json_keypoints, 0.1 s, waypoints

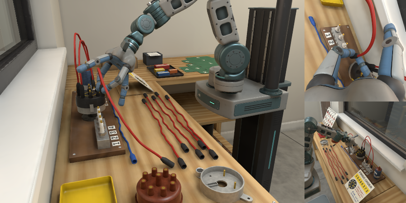R 632 139 1020, 65 31 -69, 43 -90 0, 9, tips 0 -14 156, 105 0 152, 0 14 156, -104 0 152. Base. Camera 755 963 1283, -32 -88 -36, -94 34 -2
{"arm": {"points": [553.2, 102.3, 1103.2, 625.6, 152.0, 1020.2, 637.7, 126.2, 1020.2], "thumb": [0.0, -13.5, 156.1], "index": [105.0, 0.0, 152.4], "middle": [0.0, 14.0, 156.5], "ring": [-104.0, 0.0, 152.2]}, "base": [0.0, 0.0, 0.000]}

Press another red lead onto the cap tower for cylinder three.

{"arm": {"points": [510.3, 82.6, 1118.9, 584.9, 128.6, 1036.3, 593.4, 110.5, 1036.3], "thumb": [0.0, 8.9, 141.5], "index": [101.4, 0.0, 154.1], "middle": [0.0, -20.5, 130.5], "ring": [-99.2, 0.0, 154.5]}, "base": [0.0, 0.0, 0.001]}
